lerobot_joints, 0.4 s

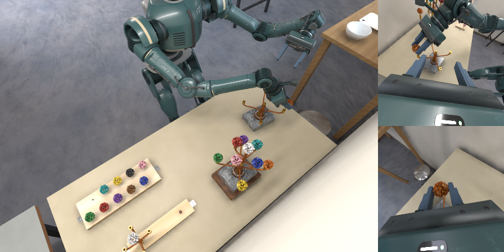R joints 69 -5 -49 56 -132 65 -2, 654 112 171, 47 51 -72, 73 -68 -1, 35. L joints 53 33 -10 82 -83 99 -48, 538 208 270, 14 -86 -49, -99 -16 1, 70. Torso joints 377. Base. Camera 834 -591 945, -42 33 -85, 65 76 -3
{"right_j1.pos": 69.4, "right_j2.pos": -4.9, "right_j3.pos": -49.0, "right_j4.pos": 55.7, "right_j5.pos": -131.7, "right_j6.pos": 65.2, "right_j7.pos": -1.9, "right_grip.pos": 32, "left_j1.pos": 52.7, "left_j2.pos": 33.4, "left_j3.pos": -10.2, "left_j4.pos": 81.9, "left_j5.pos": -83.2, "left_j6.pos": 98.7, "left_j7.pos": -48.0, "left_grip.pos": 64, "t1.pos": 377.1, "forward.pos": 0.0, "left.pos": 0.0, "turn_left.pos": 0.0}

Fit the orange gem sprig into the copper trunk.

{"right_j1.pos": 69.1, "right_j2.pos": -4.8, "right_j3.pos": -49.2, "right_j4.pos": 55.5, "right_j5.pos": -131.7, "right_j6.pos": 64.8, "right_j7.pos": -2.0, "right_grip.pos": 21, "left_j1.pos": 52.8, "left_j2.pos": 33.4, "left_j3.pos": -10.2, "left_j4.pos": 81.9, "left_j5.pos": -83.3, "left_j6.pos": 98.7, "left_j7.pos": -48.0, "left_grip.pos": 64, "t1.pos": 377.1, "forward.pos": 0.1, "left.pos": 0.0, "turn_left.pos": 0.0}
